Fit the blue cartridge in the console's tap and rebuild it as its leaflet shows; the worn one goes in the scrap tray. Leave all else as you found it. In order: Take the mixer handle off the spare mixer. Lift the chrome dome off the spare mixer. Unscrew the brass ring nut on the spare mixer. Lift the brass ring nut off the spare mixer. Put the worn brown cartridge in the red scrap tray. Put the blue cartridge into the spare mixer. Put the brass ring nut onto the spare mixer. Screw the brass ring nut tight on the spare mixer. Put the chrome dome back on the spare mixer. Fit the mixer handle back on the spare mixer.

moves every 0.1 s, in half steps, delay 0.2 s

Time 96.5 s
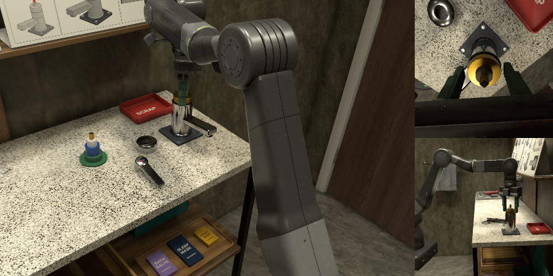C534 R494633494500600500523500597059e524562407

R501498498500616500500
R501498498502616501500
R501498498502614501500
R501498498499614502500
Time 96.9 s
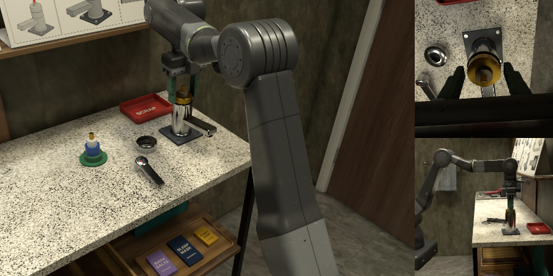C534 R494633494500600500590499545059e524562407

R501498498499616502500
R501500498500616500500
R501498498500614500500
R501498498499614502500
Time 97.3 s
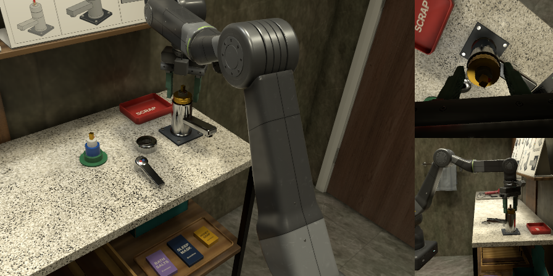C534 R494633494500600500591500459059e524562407

R501498498500616500500
R501498498500616500500
R500500500500606500500
R503500499500566500500
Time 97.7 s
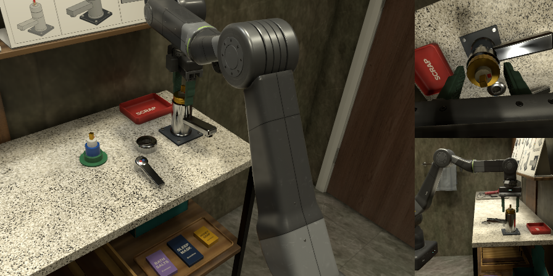C534 R494633494500600500527500404059e524562407

R501498498
R501498498502504501500
hold
R501498498
